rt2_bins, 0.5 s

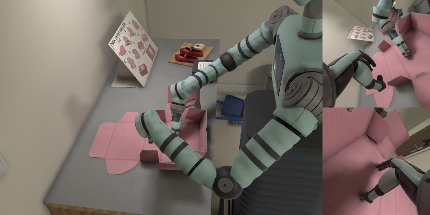R 440 9 13, 11 1 -99, 8 100 2, 81, tips 14 -8 102, 18 89 104, 4 90 105. L 509 151 156, 12 -6 -99, -31 94 -10, 18, tips 13 -17 90, 14 -58 91, 5 -37 62. Base. Camera 255 884 937, 20 -74 -64, -98 -19 -8

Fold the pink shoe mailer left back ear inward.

0 128 128 128 128 128 128 33 128 128 128 128 128 128 128 128 128 154 132 78 150 115 88 201 128 131 129 127 122 131 128 128 130 128 128 128
